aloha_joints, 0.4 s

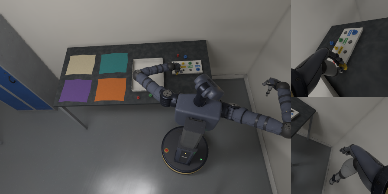R joints 43 124 -44 121 109 -45 7, 374 -483 336, 0 0 -100, 100 0 0, 96, tips 15 -12 123, 21 106 124, 4 106 125, -13 107 122, -28 104 102. L joints 76 61 -96 110 50 -46 46, 535 234 104, 0 0 -100, -94 33 0, 4, tips 14 -37 125, 25 -56 126, 6 -58 125, -10 -42 56, -22 -42 51. Torso joints 780. Base. Camera -574 76 1734, 42 21 -88, 27 -96 -9
[1.318, 1.066, -1.679, 1.927, 0.876, -0.797, 0.800, 0.05, 0.014, -0.037, 0.125, 0.025, -0.056, 0.126, 0.006, -0.058, 0.125, -0.010, -0.042, 0.056, -0.022, -0.042, 0.051, 0.755, 2.170, -0.769, 2.104, 1.909, -0.782, 0.115, 1.00, 0.015, -0.012, 0.123, 0.021, 0.106, 0.124, 0.004, 0.106, 0.125, -0.013, 0.107, 0.122, -0.028, 0.104, 0.102, 0.780, 0.000, 0.000, 0.000]

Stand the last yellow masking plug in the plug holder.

[1.359, 0.844, -1.682, 1.675, 0.981, -0.785, 0.720, 0.00, 0.018, -0.053, 0.120, 0.022, -0.046, 0.123, 0.006, -0.052, 0.123, -0.011, -0.042, 0.056, -0.021, -0.041, 0.052, 0.756, 2.172, -0.769, 2.106, 1.910, -0.783, 0.115, 1.00, 0.015, -0.012, 0.123, 0.021, 0.106, 0.124, 0.004, 0.106, 0.125, -0.013, 0.107, 0.122, -0.028, 0.104, 0.102, 0.780, 0.000, 0.000, 0.000]
